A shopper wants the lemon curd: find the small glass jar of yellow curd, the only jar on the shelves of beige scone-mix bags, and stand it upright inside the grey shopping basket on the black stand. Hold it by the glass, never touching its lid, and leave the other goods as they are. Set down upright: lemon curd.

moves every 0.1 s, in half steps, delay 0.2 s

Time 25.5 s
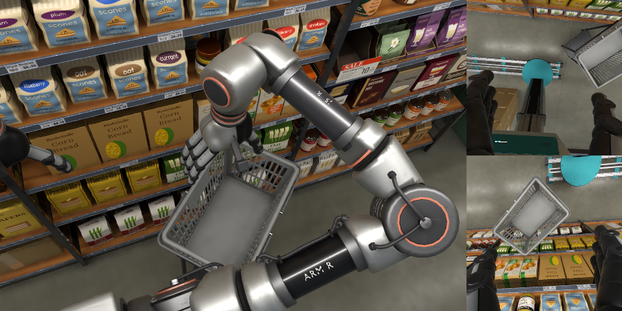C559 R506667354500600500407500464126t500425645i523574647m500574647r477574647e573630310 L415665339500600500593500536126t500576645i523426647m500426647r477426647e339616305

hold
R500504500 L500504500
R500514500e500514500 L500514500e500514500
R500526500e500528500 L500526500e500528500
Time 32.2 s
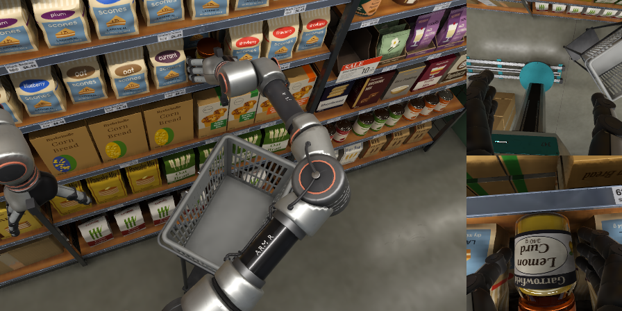C559 R497709457471558576407500464089t500446645i523552647m500552647r477552647e554667340 L415703339500600500593500536126t500576645i523426647m500426647r477426647e339653305

Rt500507500i500494500m500494500r500494500
Rt500512500i500488500m500488500r500488500
Ri500488500m500488500r500488500
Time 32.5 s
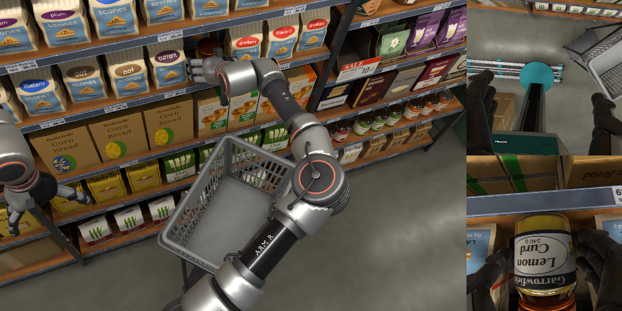C559 R497709457471559576407500464088t500446645i523552647m500552647r477552646e554667340 L415703339500600500593500536126t500576645i523426647m500426647r477426647e339653305

Rt500508500i500488500m500488500r500488500
Rt500501500i500495500m500495500r500495500
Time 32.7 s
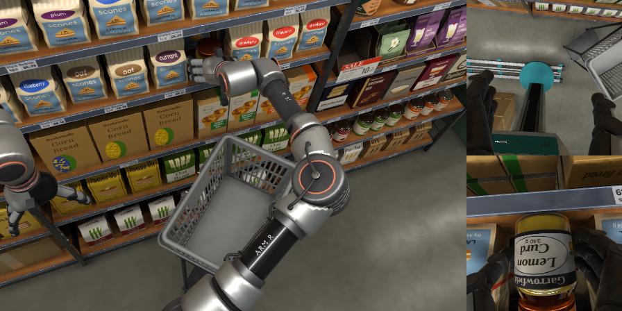C559 R497709457471558576407500464070t500455645i523543647m500542647r477542646e554667340 L415703339500600500593500536126t500576645i523426647m500426647r477426647e339653305

Rt500493500i500501500m500501500r500495500
Rt500502500i500497500m500497500
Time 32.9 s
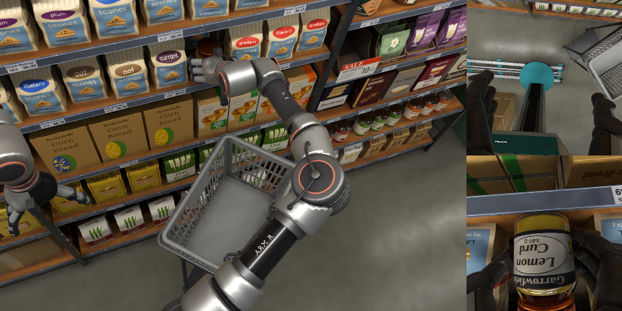C559 R497709457471559576407500464068t500455645i523540647m500540647r477538647e553667340 L415703339500600500593500536126t500576645i523426647m500426647r477426647e339653305

Rt500515499i500491499m500491499r500492499
Rt500527496i500485498m500485498r500487498
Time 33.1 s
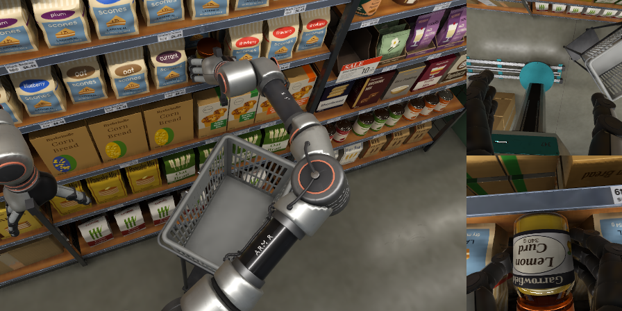C559 R497709457471559576407500464071t500452645i523541647m500541647r477537647e553667340 L415703339500600500593500536126t500576645i523426647m500426647r477426647e339653305

Rt500528495i500484497m500484497r500486497
R500496500t500529494i500481497m500481497r500483497
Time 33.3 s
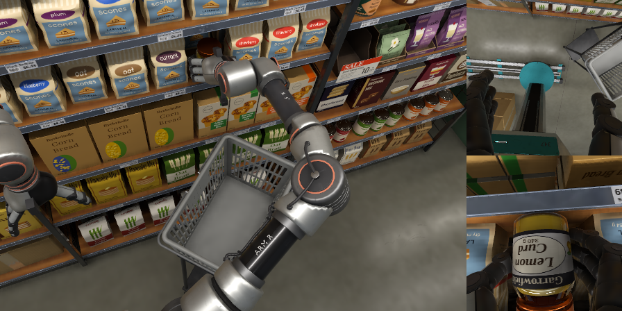C559 R497709457471559576407500464065t500456645i523539647m500539647r477535646e553667340 L415703339500600500593500536126t500576645i523426647m500426647r477426647e339653305

R502490499r500483497
R502482499501500502500t500529494
R499474498
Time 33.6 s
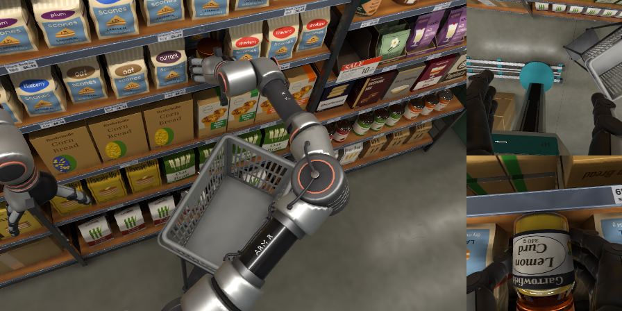C559 R497709457471559575407500464065t500456645i523539646m500538646r477534646e553667340 L415703339500600500593500536126t500576645i523426647m500426647r477426647e339653305

R499478496
R499484496e502502499
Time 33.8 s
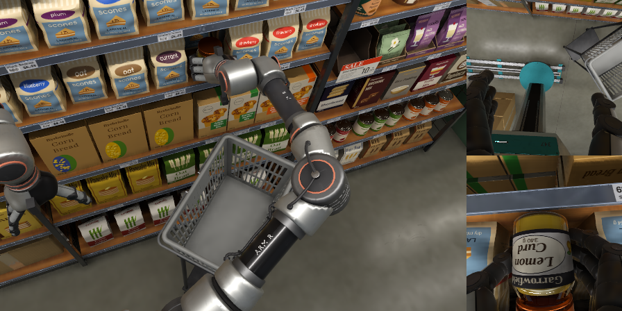C559 R497707457471559575407500464065t500456645i523538646m500538646r477534646e554666340 L415703339500600500593500536126t500576645i523426647m500426647r477426647e339653305

Re502504499
hold
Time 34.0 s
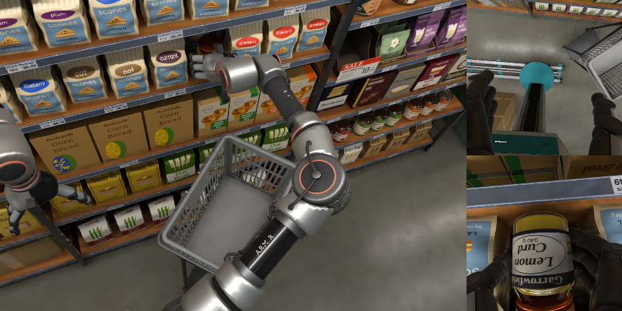C559 R497706457471558576407500464065t500456645i523538646m500538646r477534646e554667339 L415703339500600500593500536126t500576645i523426647m500426647r477426647e339653305

hold
R505496485
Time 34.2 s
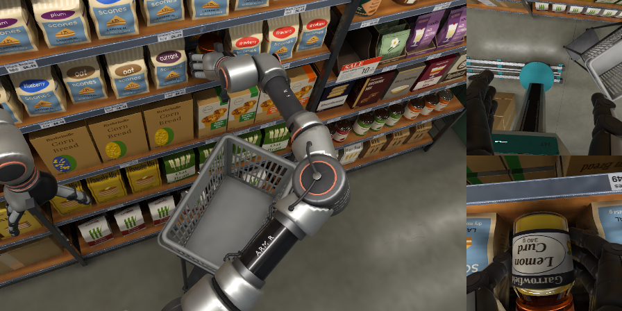C559 R497705457471558576407500464065t500456645i523538646m500538646r477534646e554667339 L415703339500600500593500536126t500576645i523426647m500426647r477426647e339654305

R513496463
R522496442
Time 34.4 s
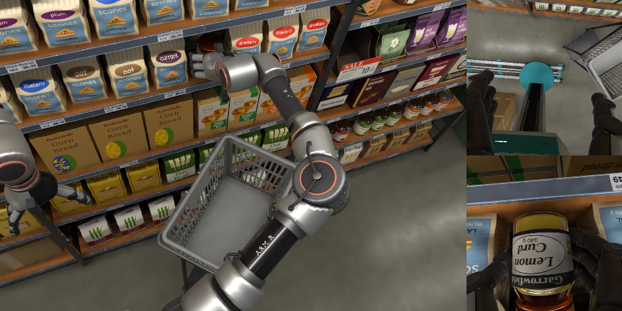C559 R497705457471558576407500464065t500456645i523538646m500538646r477534646e555667339 L415703339500600500593500536126t500576645i523426647m500426647r477426647e339654305

R527494427
R530496419e559534442
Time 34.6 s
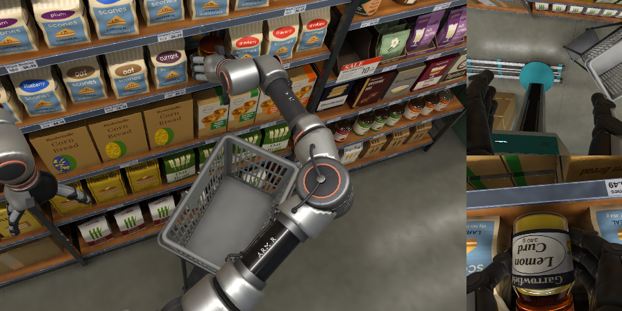C559 R500705450471558576407500464065t500456645i523538646m500538646r477534646e559667334 L415703339500600500593500536126t500576645i523426647m500426647r477426647e339654305

R532498418e561554441
R529500422e557574447
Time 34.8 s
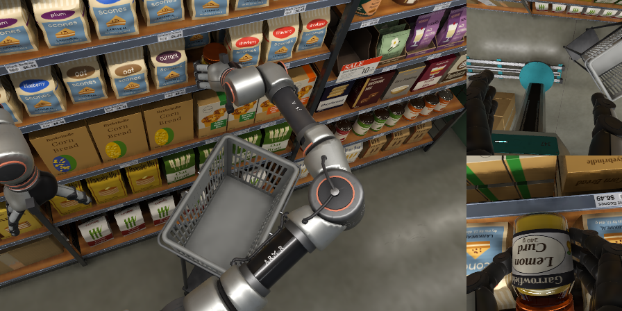C559 R503705441471558576407500464065t500456645i523538647m500538646r477534646e566671327 L415703339500600500593500536126t500576645i523426647m500426647r477426647e339654305

R528502424499496498500
R522506431499490498500
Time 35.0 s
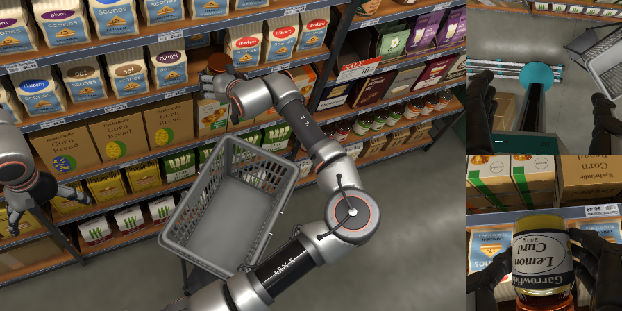C559 R506705435471558576407500464065t500456645i523538647m500538646r477534646e572679321 L415703339500600500593500536126t500576645i523426647m500426647r477426647e339654305

R513514441498482501500e505696507
R510520449498478501500
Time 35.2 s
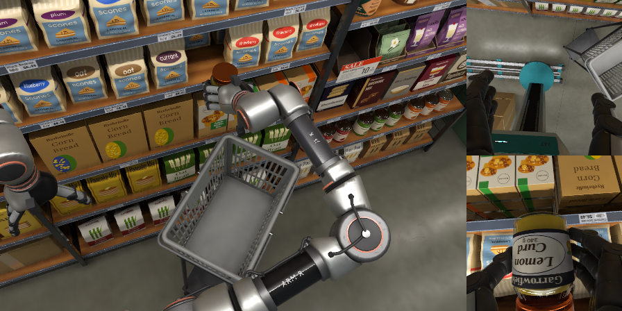C559 R509705426469558576407501462065t500456645i523538647m500538646r477534646e576698319 L415703339500600500593500536126t500576645i523426647m500426647r477426647e339654305

R512528454499474498500
R508528460499466498500
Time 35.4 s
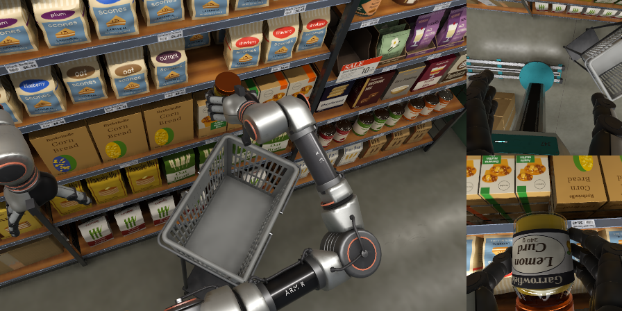C559 R510707420463558573411500455065t500455645i523538647m500538646r477534646e575717320 L415703339500600500593500536126t500576645i523426647m500426647r477426647e339654305

R504528462499462498500
R504528466499462498500
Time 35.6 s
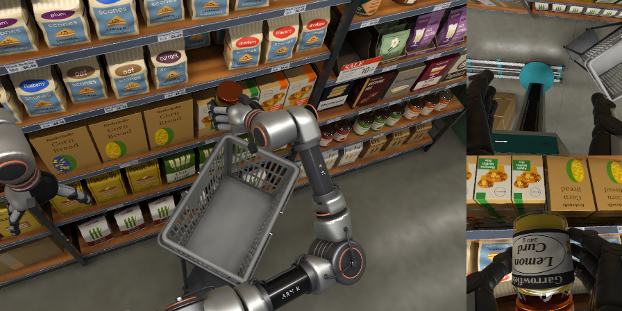C559 R511711416456558568416500445065t500455645i523538647m500538646r477534646e573727319 L415703339500600500593500536126t500576645i523426647m500426647r477426647e339654305

R503528471499462498500
R503526471499462498500
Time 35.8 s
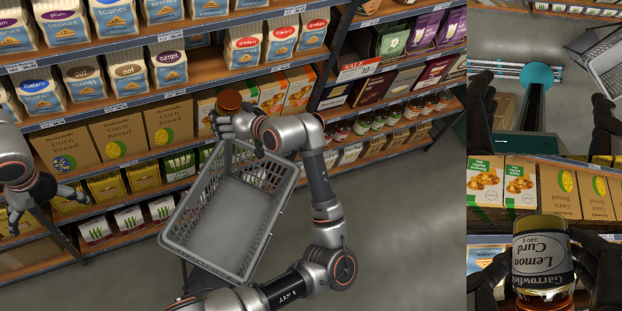C559 R511714412447558561425501434065t500455645i523538647m500538646r477534646e571732318 L415703339500600500593500536126t500576645i523426647m500426647r477426647e339654305

R503524471499462498500
R503524471498460501500
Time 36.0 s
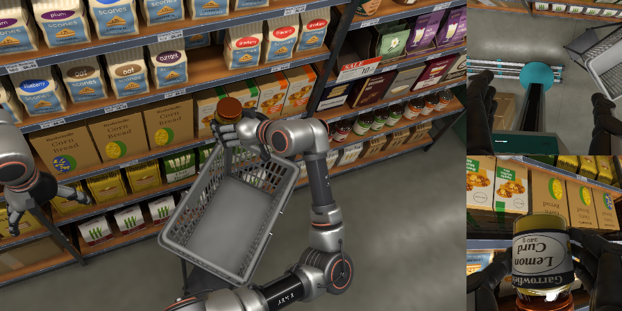C559 R511717409439559553435501424065t500455645i523538647m500538646r477534646e570735317 L415703339500600500593500536126t500576645i523426647m500426647r477426647e339654305

R504524473498460501500
R502524473500462500500
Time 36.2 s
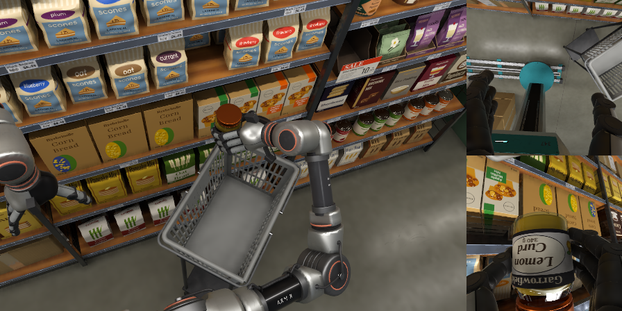C559 R511721405430559541450501413065t500455645i523538647m500538646r477534646e570737317 L415703339500600500593500536126t500576645i523426647m500426647r477426647e339654305

R501522476499462498500
R501522476499462498500
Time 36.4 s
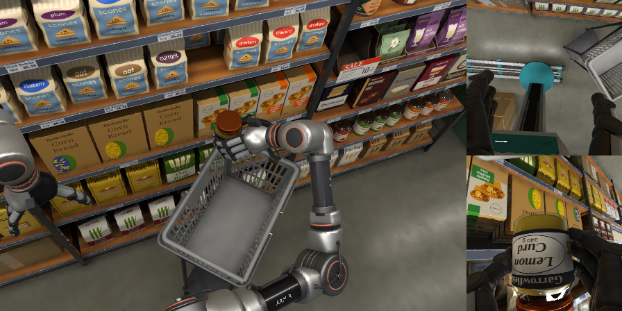C559 R511723401425559530464501407065t500455645i523538647m500538646r477534646e569738318 L415703339500600500593500536126t500576645i523426647m500426647r477426647e339654305

R503520475500462500500
R502520473500462500500
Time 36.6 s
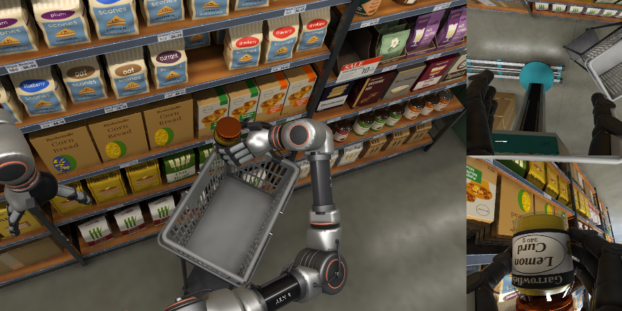C559 R511726399422559519478501403065t500455645i523538647m500538646r477534646e569737319 L415703339500600500593500536126t500576645i523426647m500426647r477426647e339654305

R501522476499462498500
R499522477499462498500
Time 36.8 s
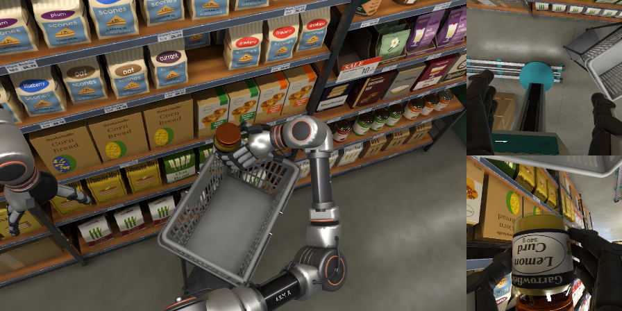C559 R512729396420559507492501400065t500455645i523538647m500538646r477534646e569736320 L415703339500600500593500536126t500576645i523426647m500426647r477426647e339654305

R499520477500462500500e506468510
R499520477502464499500e515452505
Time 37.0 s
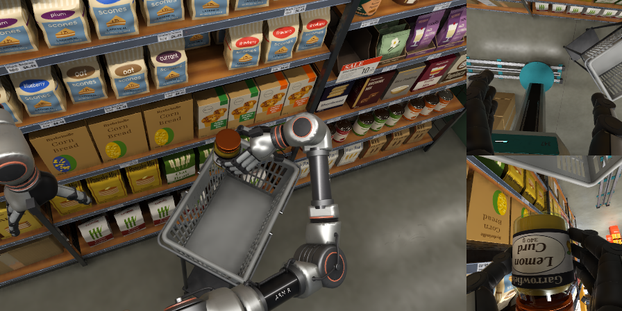C559 R512731394420559498503501400065t500455645i523538647m500538646r477534646e568735322 L415703339500600500593500536126t500576645i523426647m500426647r477426647e339654305

R501520476501464497500e512450508
R500520474499462498500e504458516
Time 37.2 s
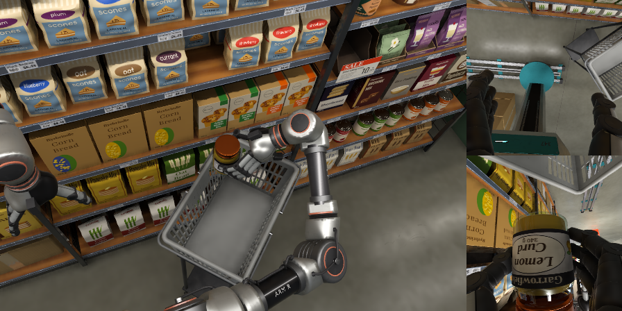C559 R512733391421559486518501402065t500455645i523538647m500538646r477534646e570730323 L415703339500600500593500536126t500576645i523426647m500426647r477426647e339654305

R501520476499462498500e497468520
R499522477500462500500e493480520
